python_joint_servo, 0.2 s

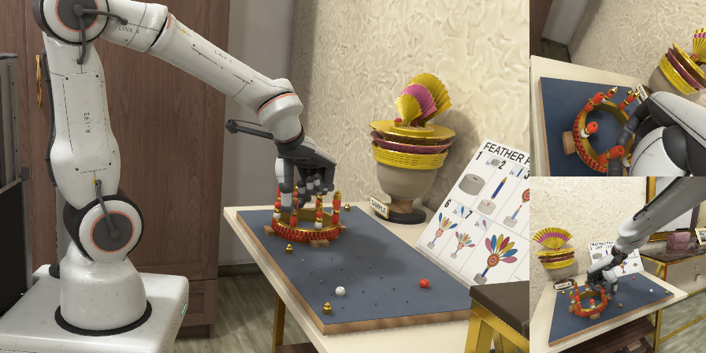R joints -33 -14 132 -140 -35 134, 401 305 94, 8 -2 -100, 44 90 2, 8, tips 24 45 155, 25 88 156, 9 61 104, -14 57 90, -31 56 82. Torso joints 367. Camera 378 -963 527, -4 96 -27, 100 6 6
arm.servo_j([-0.571, -0.245, 2.299, -2.438, -0.618, 2.339])
arm.gripper.move(0.008)
arm.move_thumb(0.024, 0.045, 0.155)
arm.move_index(0.025, 0.088, 0.156)
arm.move_middle(0.009, 0.061, 0.104)
arm.move_ring(-0.014, 0.057, 0.090)
arm.move_little(-0.031, 0.056, 0.082)
torso.move(0.367)

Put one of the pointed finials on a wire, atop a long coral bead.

arm.servo_j([-0.568, -0.256, 2.282, -2.451, -0.647, 2.370])
arm.move_index(0.025, 0.087, 0.156)
arm.move_middle(0.009, 0.062, 0.105)
arm.move_ring(-0.014, 0.057, 0.093)
arm.move_little(-0.030, 0.056, 0.083)
